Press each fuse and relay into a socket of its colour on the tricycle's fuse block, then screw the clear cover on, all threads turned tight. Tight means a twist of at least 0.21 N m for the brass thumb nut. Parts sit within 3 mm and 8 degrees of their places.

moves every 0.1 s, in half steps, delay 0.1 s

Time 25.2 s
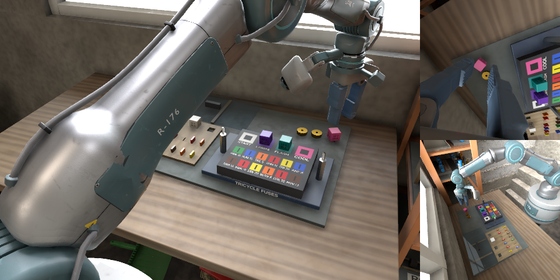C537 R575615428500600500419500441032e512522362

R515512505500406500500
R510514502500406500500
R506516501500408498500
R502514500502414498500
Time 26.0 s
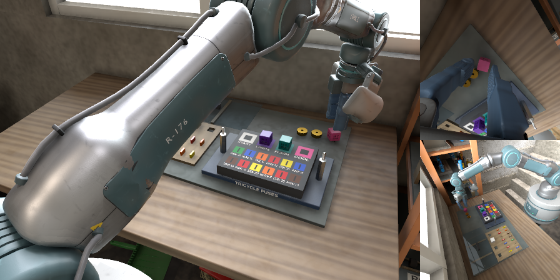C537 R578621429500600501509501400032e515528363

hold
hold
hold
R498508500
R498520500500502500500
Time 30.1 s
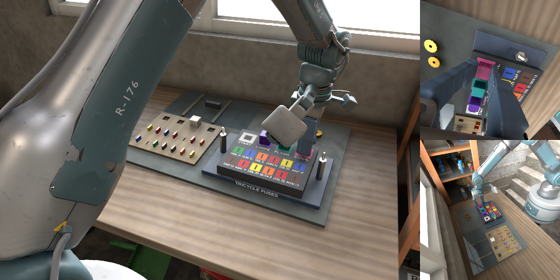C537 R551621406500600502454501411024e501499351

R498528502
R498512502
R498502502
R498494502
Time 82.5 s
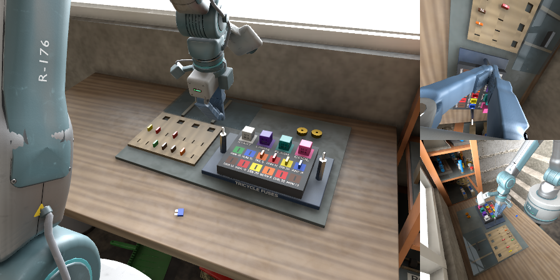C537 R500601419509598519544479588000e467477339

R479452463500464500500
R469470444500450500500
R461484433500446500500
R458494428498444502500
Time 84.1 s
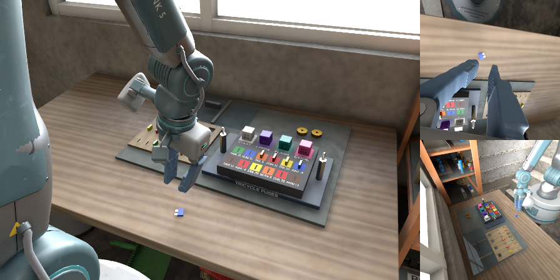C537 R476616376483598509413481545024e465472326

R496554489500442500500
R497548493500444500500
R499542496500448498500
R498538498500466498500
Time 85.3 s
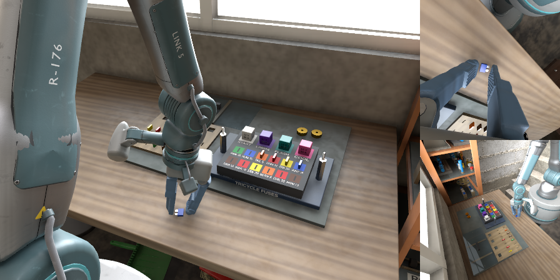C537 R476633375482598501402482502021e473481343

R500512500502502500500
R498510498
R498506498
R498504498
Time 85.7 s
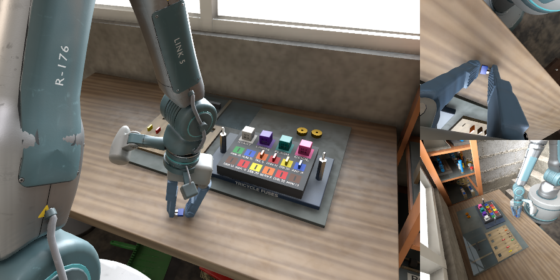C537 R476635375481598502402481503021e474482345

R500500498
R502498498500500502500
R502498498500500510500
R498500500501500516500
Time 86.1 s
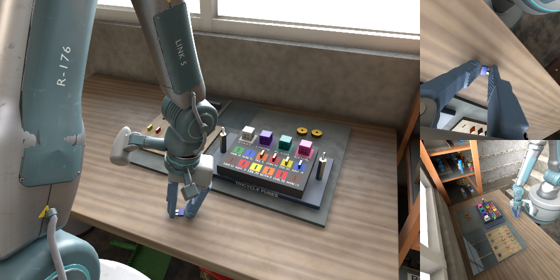C537 R476635375479598501402479503021e475483345

R498500498501500515500
hold
hold
R496502499500500500497
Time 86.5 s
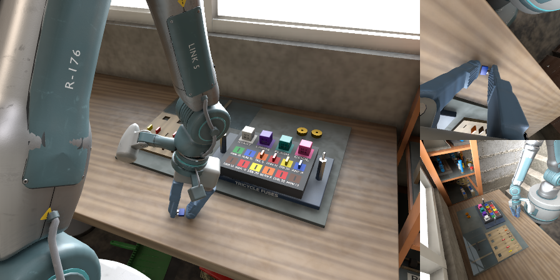C537 R476635375473596502404473503021e478484345

hold
R498502500500500500494
hold
hold
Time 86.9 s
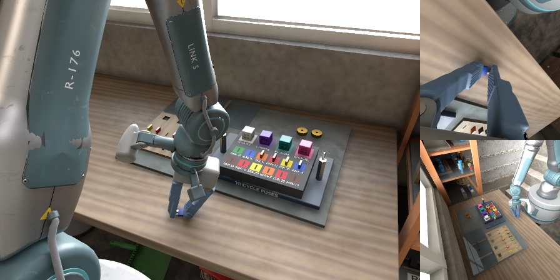C537 R476635375473596501404473503015e478484346

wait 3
R498496498
R498490498
R498484498
R498480498
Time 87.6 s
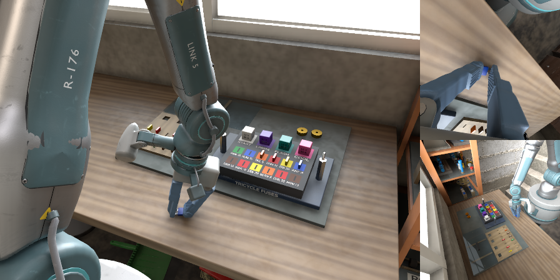C537 R476634375473596502404473503015e477483344

R498486500
R500492500
hold
hold
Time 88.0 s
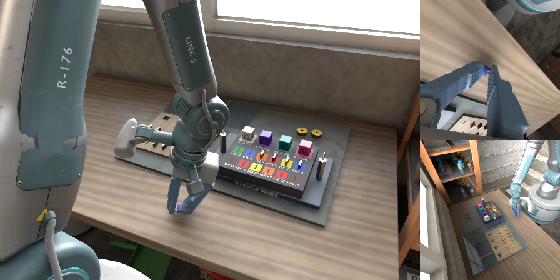C537 R476632375473596502404473503015e476482343

hold
hold
R496498499
R496500499
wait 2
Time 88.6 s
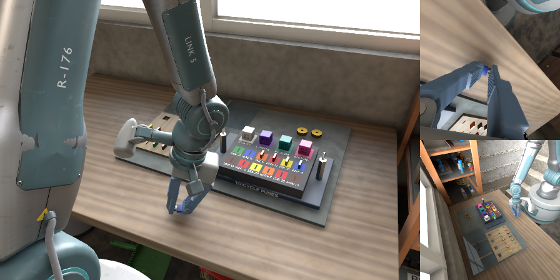C537 R476632375473596502404473503015e476482343

hold
R497476504500492500500
R491458512500484500500
R473456539500470500500
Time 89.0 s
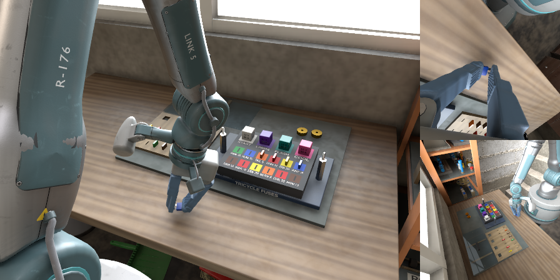C537 R475628376473596500404473498015e474480341

R455468568500460502500
R444480595500454502500
R438488603502452500500
R435494607502452500500
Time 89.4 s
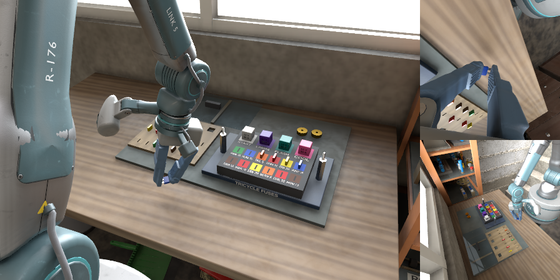C537 R464624393474596492409473468015e466482348

R435496607502452502500
R437498605502454502500
R438500603502454502500
R443502596502452502500
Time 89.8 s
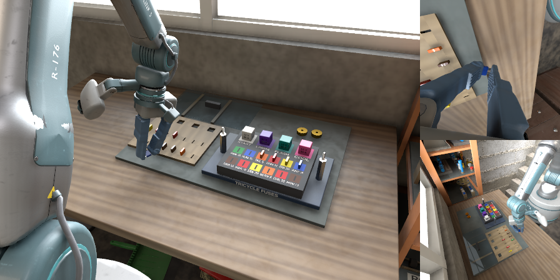C537 R451624415478596483425472440015e458491362

R449504587502452502500
R459508571502454502500
R468512557502456502500
R481518533502468500500
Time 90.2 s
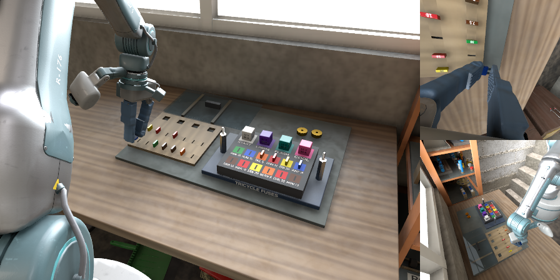C537 R442626431484596477449472419015e451502373

R491522514502482500500
R500516502
R502506498502498500500
hold
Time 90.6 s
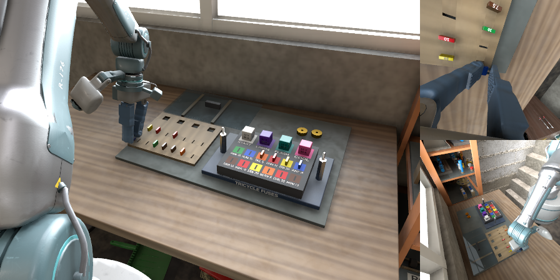C537 R440629433486596476456472414015e450505376

hold
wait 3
R501496496
hold
hold
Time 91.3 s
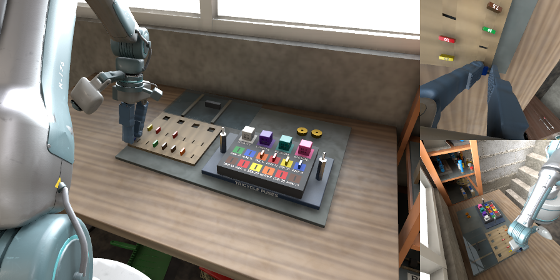C537 R440629433486596476456472414015e450505376

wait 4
R500502498
R500508498
R500510498
R500506498500500500503
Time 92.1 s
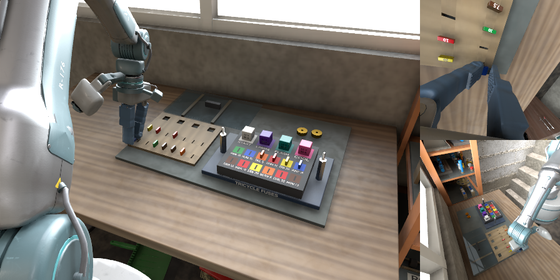C537 R440631433486596476456472414015e450506376

R503500496505500497500
R503498496509500494508
R500498498511500494500
R500502498509500496500
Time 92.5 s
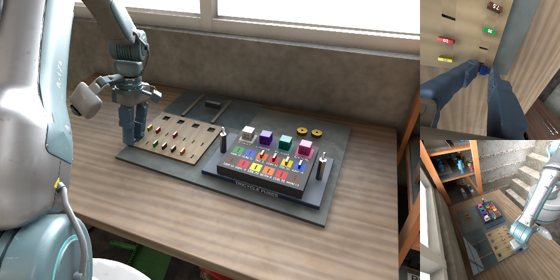C537 R440631433489598481456478413023e449504375

R500496498507500497500
R499490496502500498503
R500480498
R501474496
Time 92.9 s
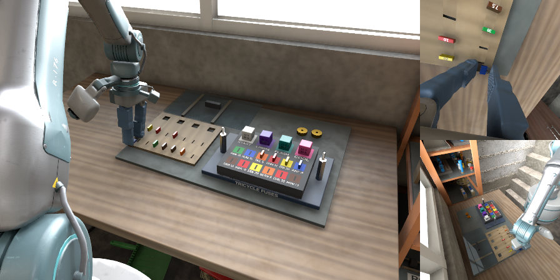C537 R440629432490598483455481413025e448502373

R500478498
hold
R500496498
hold
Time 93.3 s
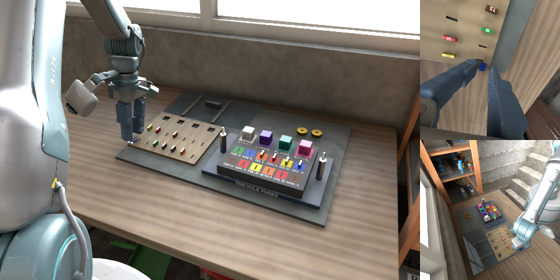C537 R440627433490598483455481413025e448501372

R501494496
R500472498
R500450498500496500500
R504448501500482502500
R505462503495466503500
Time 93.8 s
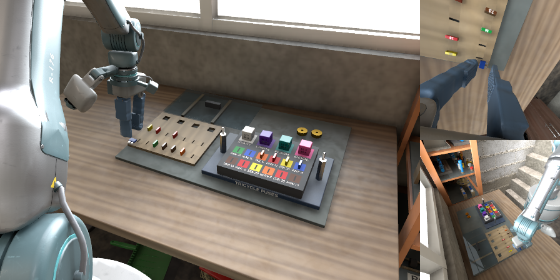C537 R440621432490598483457481412025e448497369

R509482506493452503500
R511492508494446501500
R511498508494444499500
R509502506492444498500
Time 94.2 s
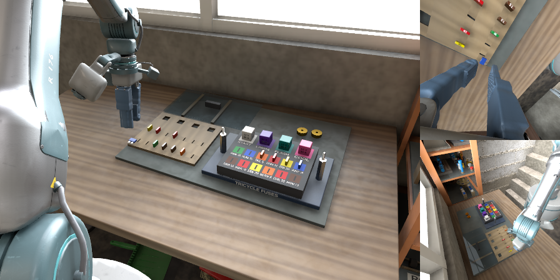C537 R442618434496597477489477403025e447500372

R507506504492444498500
R507508504492444498500
R508508502495444497500
R508508502495444497500
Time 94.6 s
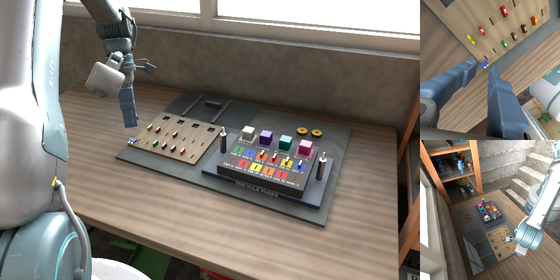C537 R444619436507596472528471408025e444505375

R506508501495442495500
R506508499495444495500
R504508499495444495500
R504506499497444493500
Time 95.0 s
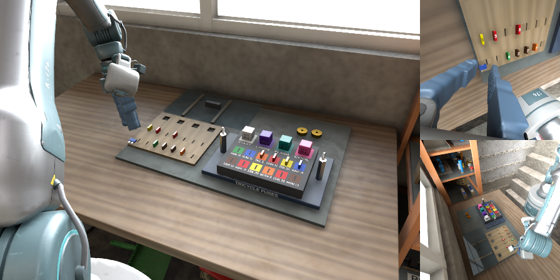C537 R445622436521594474561466428025e440506376

R504508501497444493500
R504510501497450493500
R504520499499468496500
R502528498
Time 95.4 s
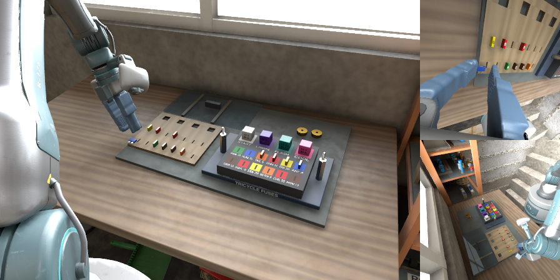C537 R445624437534592482581462456025e436506375

R501520496
R500508498
hold
hold
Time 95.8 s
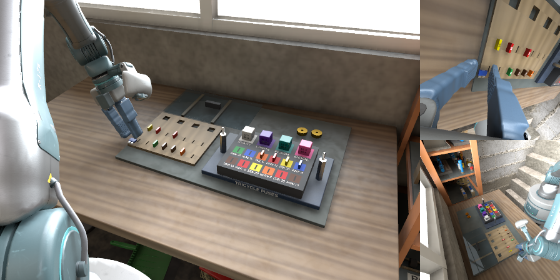C537 R445628437534592483582462457025e436507376

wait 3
R501504496500498500496
R498510498500496502500
R501512496
R503510496
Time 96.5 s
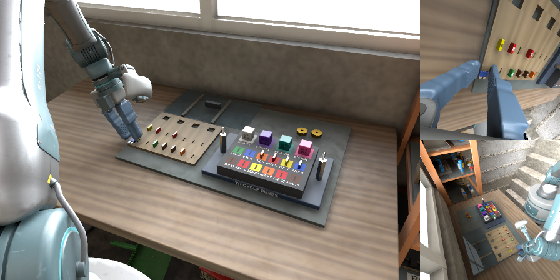C537 R445630437534593483583462459021e436508377

R503508496
R500508498
hold
R500500498500500500497
hold
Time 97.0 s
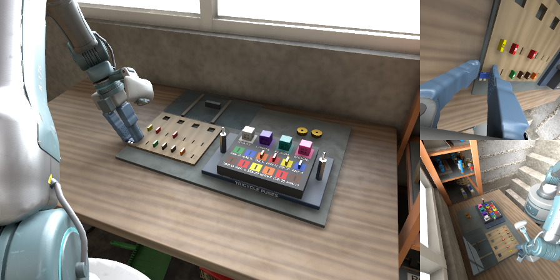C537 R445631437534592483583462459021e436509377

R500500498500500500493
hold
hold
hold
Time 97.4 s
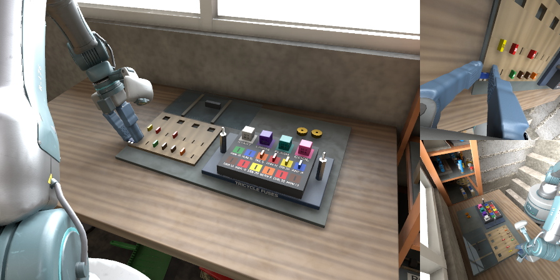C537 R445631437535592483583462459016e435509377

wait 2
R500498498
R500494498
R500488498
R500480498
R500480498
hold
